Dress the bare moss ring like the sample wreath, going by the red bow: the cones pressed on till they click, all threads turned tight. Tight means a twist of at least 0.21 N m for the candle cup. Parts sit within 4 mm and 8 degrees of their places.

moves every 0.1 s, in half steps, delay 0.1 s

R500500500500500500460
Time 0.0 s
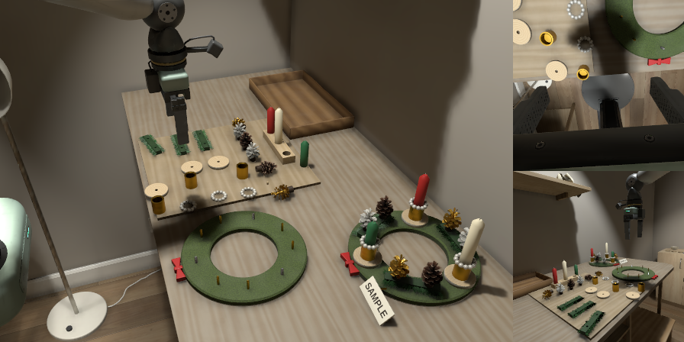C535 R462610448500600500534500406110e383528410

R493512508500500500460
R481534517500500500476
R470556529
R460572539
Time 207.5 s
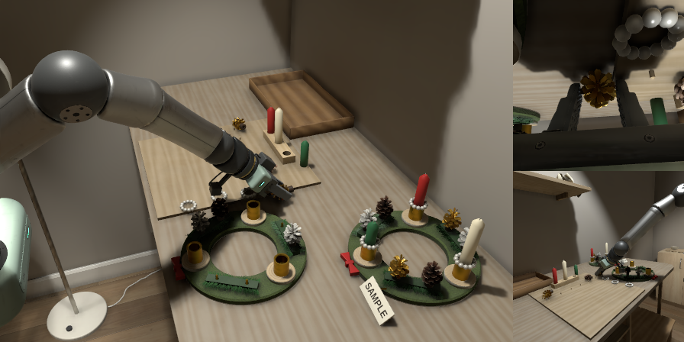C535 R517666468564572527462500592037e437565398

R500482500498500499500
R497468494495496497500
R492456482487490495500
R483448461469478490500
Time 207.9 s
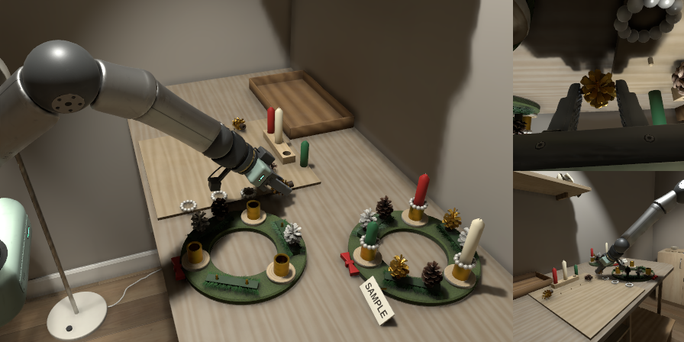C535 R517661467565572526460504591037e435562399

R473446446453464485500
R469454437444458485500
R469464432442458486500
R469472432442456486500
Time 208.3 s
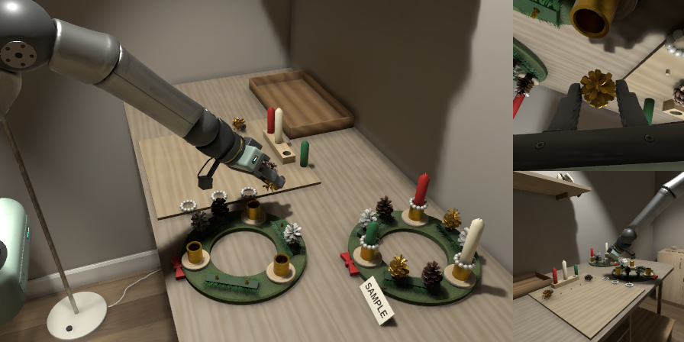C535 R511650455566573517439539569037e422548402

R467476431441456488500
R468482430441458490500
R469484432440456492500
R469486432439456494500
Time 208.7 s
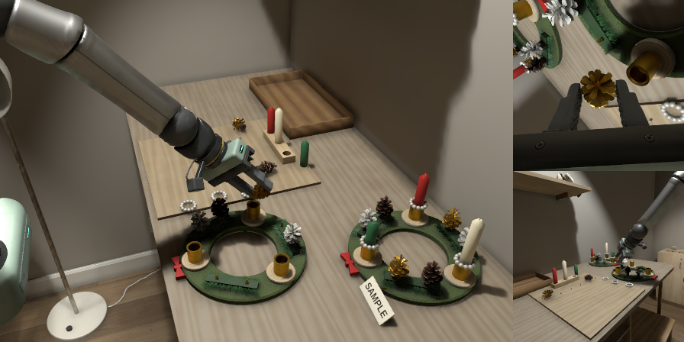C535 R504645440569572507428566522037e409539405

R468490434439458494500
R468492434438458496500
R470494431439458498500
R469498432440458501500
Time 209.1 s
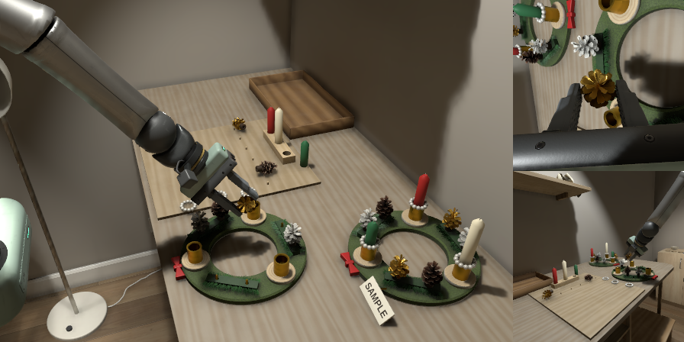C535 R496642425571571497433566466037e400533406

R469502432440458501500
R469506432439458503500
R467512431438460504500
R468520434438462504500
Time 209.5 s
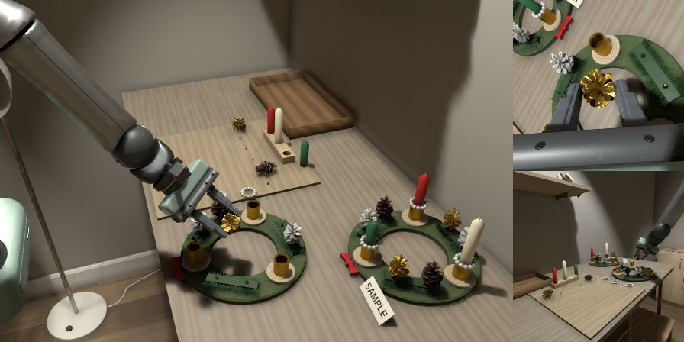C535 R489643410572568487451537421037e394531405

R470530438442464506500
R480540454458474506500
R487542474477486503500
R494534490490494501500
